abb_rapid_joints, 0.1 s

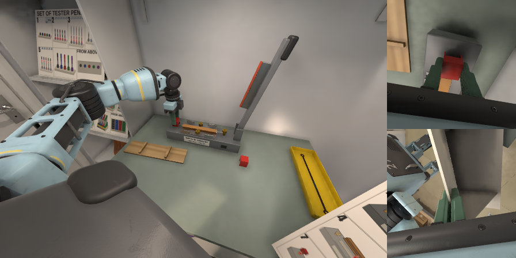R joints 154 65 -110 107 -40 107 -8, 353 -311 281, -41 28 -87, 72 -49 -50, 3. L joints 117 59 -93 77 92 -89 -52, 559 455 96, 1 -1 -100, 94 34 1, 30. Torso joints 426. Base. Head 37 39. Camera 173 51 486, 62 46 -63, 60 -80 0
T_ROB_R: MoveAbsJ [154.1,65.3,-110.5,106.9,-40.1,106.8,-8.1], vmax, fine, tool0;
T_ROB_R: g_MoveTo 2.7;
T_ROB_L: MoveAbsJ [117.0,59.0,-92.9,76.7,91.9,-88.6,-52.4], vmax, fine, tool0;
T_ROB_L: g_MoveTo 30.1;
Set_torso [425.6];
Set_base [0.0,0.0,0.0];
Set_head [36.7,39.0];

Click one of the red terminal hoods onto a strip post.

T_ROB_R: MoveAbsJ [154.0,65.2,-110.5,106.7,-39.8,106.9,-8.1], vmax, fine, tool0;
T_ROB_R: g_MoveTo 0.3;
T_ROB_L: MoveAbsJ [116.4,59.0,-92.9,76.7,91.7,-88.0,-52.5], vmax, fine, tool0;
T_ROB_L: g_MoveTo 0.1;
Set_head [36.6,39.0];
